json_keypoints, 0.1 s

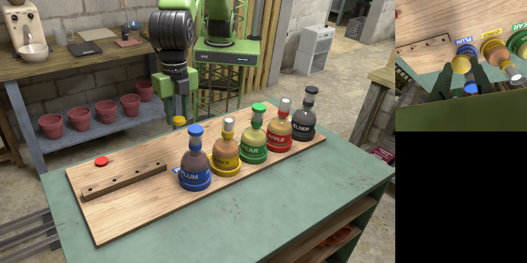R 1052 -27 182, 10 7 -99, -67 75 -1, 39. Base. Camera 1735 123 638, -81 -11 -58, -15 99 2
{"arm": {"points": [1039.9, -34.7, 300.8, 1071.4, -48.7, 182.1, 1031.8, -4.4, 181.2]}, "base": [0.0, 0.0, 0.000]}

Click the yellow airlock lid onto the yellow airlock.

{"arm": {"points": [1027.7, 13.5, 321.7, 1048.0, 16.2, 203.0, 1034.0, 31.9, 202.8]}, "base": [0.1, -0.1, 0.000]}
